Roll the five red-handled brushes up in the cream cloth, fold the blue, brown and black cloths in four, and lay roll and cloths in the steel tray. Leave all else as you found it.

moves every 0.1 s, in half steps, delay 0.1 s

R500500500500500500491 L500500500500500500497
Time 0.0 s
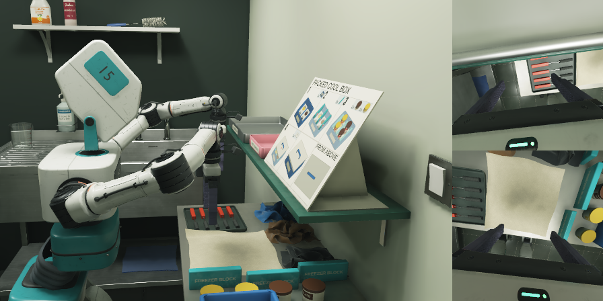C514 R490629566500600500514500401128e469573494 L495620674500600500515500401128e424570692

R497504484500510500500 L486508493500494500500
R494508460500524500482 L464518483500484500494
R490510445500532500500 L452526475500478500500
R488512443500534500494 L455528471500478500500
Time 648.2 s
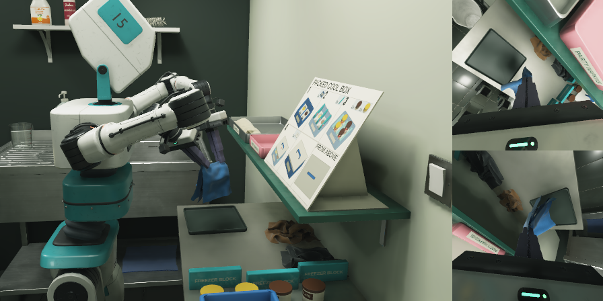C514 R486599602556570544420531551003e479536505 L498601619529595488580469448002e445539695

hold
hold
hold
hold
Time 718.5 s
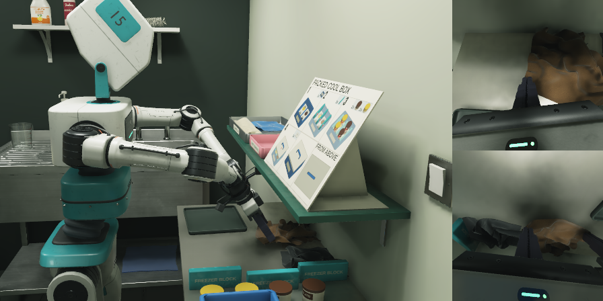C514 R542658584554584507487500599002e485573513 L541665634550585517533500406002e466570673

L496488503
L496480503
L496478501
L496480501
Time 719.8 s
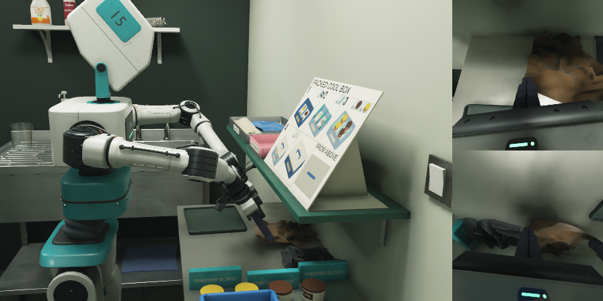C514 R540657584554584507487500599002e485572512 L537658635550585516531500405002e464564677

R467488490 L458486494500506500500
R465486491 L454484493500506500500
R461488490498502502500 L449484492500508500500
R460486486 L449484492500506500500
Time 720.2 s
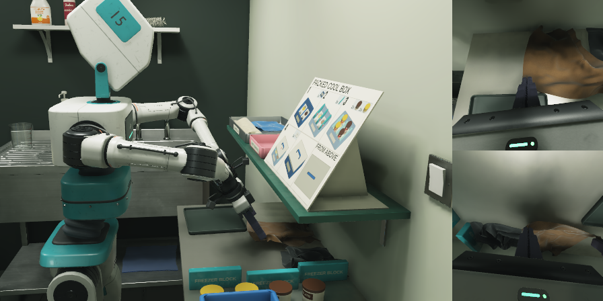C514 R533655582553584507487500599002e484571509 L528655633551585514526500404002e462561680

R456486485e498480480 L449482492500506502500
R453484481499500504500e495480478 L447482489501506504500
R449480480499500506500e495484475 L444480485499508506500
R443478473500500508500e493480469 L440478478499508506500
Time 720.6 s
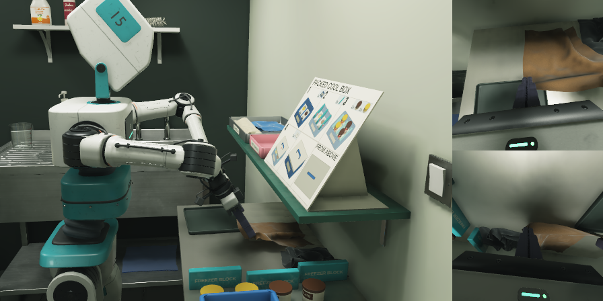C514 R522651578551586507487500599002e483567503 L515651630550586510521500402002e458557686

R438478468500500508500 L437478472500506508500
R437476464497500507500 L438474468500506508500
R441472463497502507500 L442472467500506508500
R450470466498502509500 L450470468500506508500
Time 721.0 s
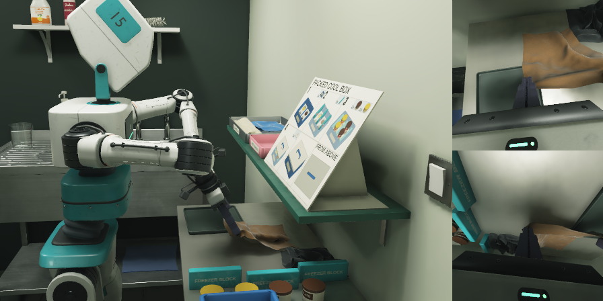C514 R510646571547588507487499599002e482563497 L503646624547588507516500401002e458555686

R460468467498500509500 L461468469500506508500
R471464467496500511500 L470464474500504510500e503468487
R477456470497500513500 L476458474499502515500e501464487
R482450471497500515500 L481450475499502515500e499464488
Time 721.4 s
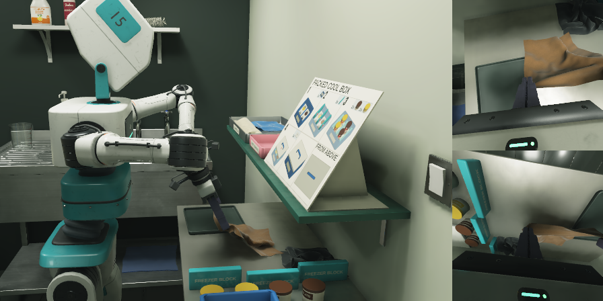C514 R502638565541591506487500599002e479559489 L495638618541591505513500401002e458550684

R484446471497502515500 L484446475499500515500
R486442470497502515500 L486442474499500516500
R488440472497500515500 L488438474499500516500
R492436473497500517500 L489436478499500515500
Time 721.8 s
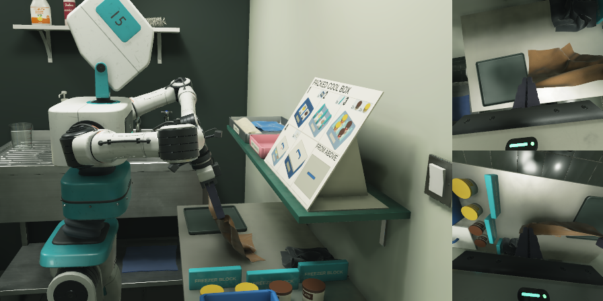C514 R498626559531595505487499599002e474552482 L492626612530595504513500401002e458542681

R493436475497500517500 L490436480499500515500
R493438477497500515500e483468489 L494438479497500515500
R495442478495500513500 L496442480499500516500
R498442480497500513500 L495444485499500515500
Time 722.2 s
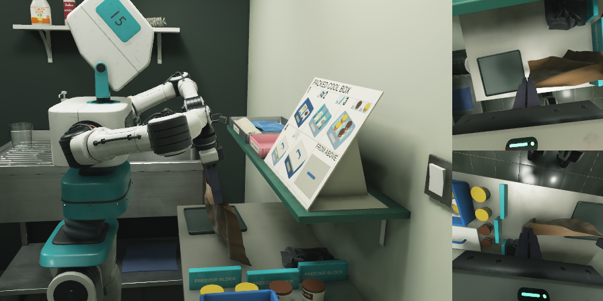C514 R496612554520598503487499599002e470546477 L490612607520598502513499401002e458537678

R498442482497500513500 L497442486499500513500
R498442482497502513500 L498440488498500511500e496474482
R499442484496500511500 L498442488501500512500
R499444486498500511500 L498446488501502512500
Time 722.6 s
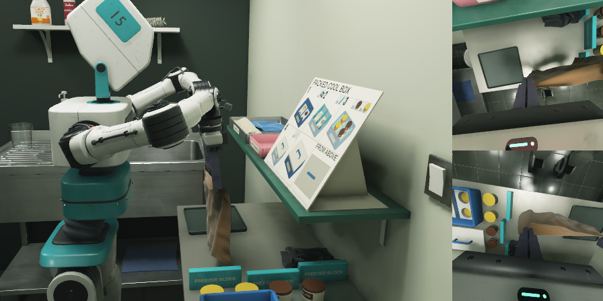C514 R495600550510599502487499599002e468541477 L489600603511599501513499401002e458532675

R499450488498500511500 L498450490501502512500
R500460490497500513500 L501458494498500511500
R500468492496500511500 L501468496498500511500
R501482496497500507500 L502484498
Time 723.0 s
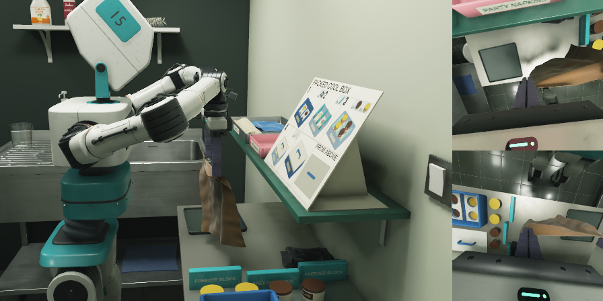C514 R495590548502600501487499599002e467538478 L488590601502600499513499401002e458529671

L502494500
hold
hold
hold
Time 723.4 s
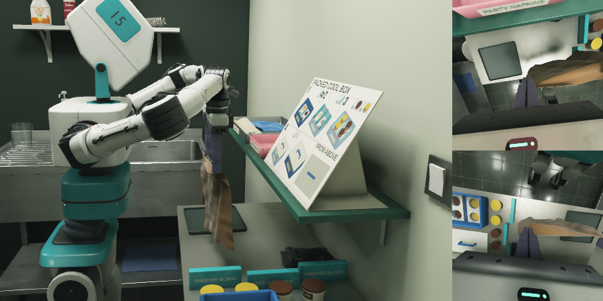C514 R495588547500600501487499599002e468537479 L488588601500600499512499401002e458529670

hold
hold
hold
hold
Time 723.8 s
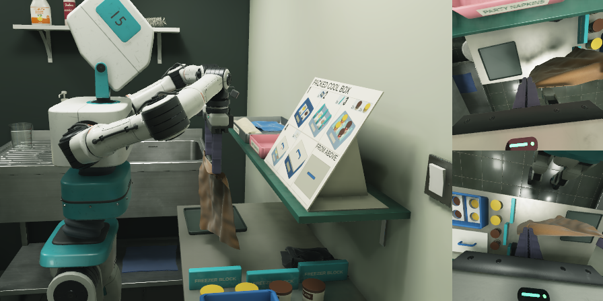C514 R495588547500600501487499599002e468537479 L488588601500600499512499401002e458529670

hold
hold
hold
hold
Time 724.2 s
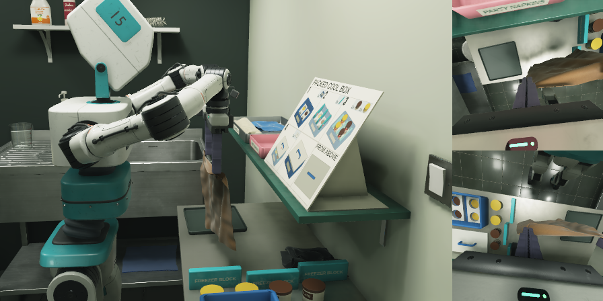C514 R495588547500600501487499599002e468537479 L488588601500600499512499401002e458529670

hold
hold
hold
hold
